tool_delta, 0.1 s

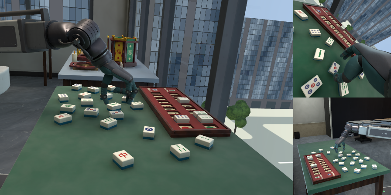R -71 243 770, 0 100 1, 93 0 37, 58, tips 15 11 122, 23 84 123, 6 84 123, -9 31 79, -19 32 70. Base. Camera 306, 2 28 96, 100 -9 0

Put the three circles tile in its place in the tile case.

R498495503501500500501t500499500i500500500m500500500r500500499l500500500 B500500500
